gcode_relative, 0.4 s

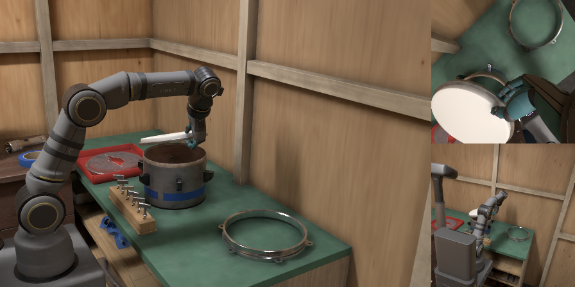R 499 79 225, -1 87 -49, 0 -49 -87, 15, tips 13 22 104, 21 49 105, 5 50 104. Base. Camera -92 -998 618, 51 80 -32, 85 -53 2

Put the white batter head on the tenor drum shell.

G91 G1 X-4.5 Y-8.8 Z-19.7 A-4.0 B-0.3 C0.5 S0.4
